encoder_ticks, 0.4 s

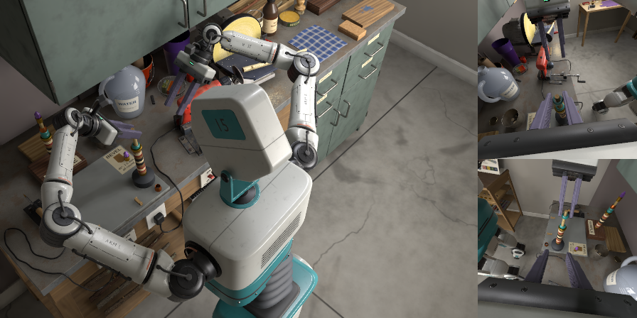R joints 117 58 -99 87 -42 79 125, 489 -194 257, 6 66 -74, 100 -8 0, 44. L joints 115 25 -104 74 -32 65 -55, 514 -37 256, -7 -71 -71, -100 10 0, 27. Torso joints 349. Base. Camera -377 598 1436, 38 -50 -78, -78 -63 2
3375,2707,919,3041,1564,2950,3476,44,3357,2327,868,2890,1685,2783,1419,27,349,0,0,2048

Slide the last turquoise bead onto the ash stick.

3374,2708,919,3042,1564,2949,3475,44,3325,2340,841,2928,1677,2730,1394,37,350,0,0,2048
